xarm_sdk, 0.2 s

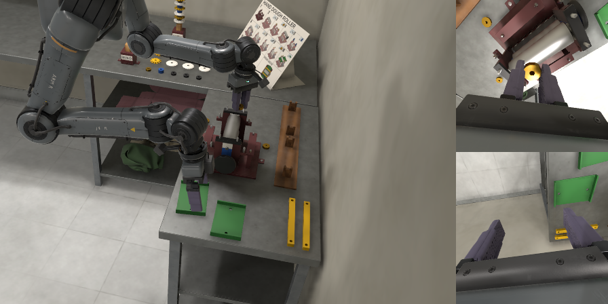R 283 -321 252, 17 -4 -98, 21 98 0, 94. L 453 134 225, 0 0 -100, -89 -46 0, 25. Base. Camera 177 -1174 1084, 15 77 -62, 99 -11 10
right.set_servo_cartesian([283.3, -320.9, 251.8, 180.0, 10.0, 168.0])
right.set_gripper_position(850)
left.set_servo_cartesian([452.7, 134.3, 225.2, 180.0, -0.3, -62.6])
left.set_gripper_position(229)
base.move(0.0, 0.0, 0.0)

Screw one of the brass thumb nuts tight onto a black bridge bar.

right.set_servo_cartesian([283.2, -321.1, 251.9, 180.0, 10.0, 168.0])
left.set_servo_cartesian([448.3, 85.7, 228.2, 179.6, 0.0, -40.1])
left.set_gripper_position(179)
base.move(0.1, 0.2, 0.0)
